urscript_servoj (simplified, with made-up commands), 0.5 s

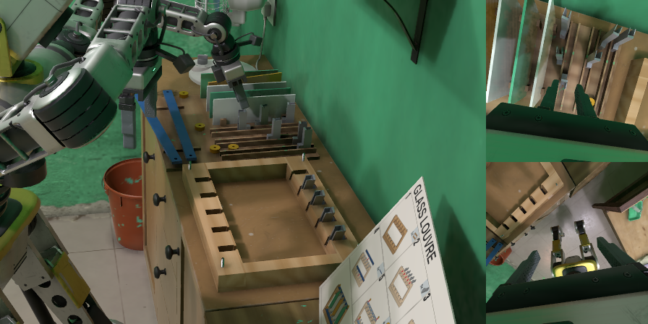R joints 125 21 -83 111 128 -96 94, 278 -24 326, 0 0 -100, 0 -100 0, 110. L joints 68 103 -77 100 -95 62 24, 355 581 108, 31 15 -94, 41 -91 -1, 32. Torso joints 375. Base. Camera 638 -1161 941, -13 86 -50, 98 18 5
right: servoj([2.1820, 0.3658, -1.4419, 1.9335, 2.2316, -1.6693, 1.6400])
right: rq_move(0)
left: servoj([1.1851, 1.7972, -1.3490, 1.7458, -1.6655, 1.0841, 0.4268])
left: rq_move(181)
set_torso([0.375])
set_base([0.000, 0.000, 0.0000])

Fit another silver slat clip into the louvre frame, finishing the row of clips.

right: servoj([2.1815, 0.3659, -1.4425, 1.9343, 2.2307, -1.6687, 1.6401])
left: servoj([1.2158, 1.8018, -1.3751, 1.7288, -1.6499, 1.0906, 0.3984])
set_base([0.000, 0.000, 0.0001])
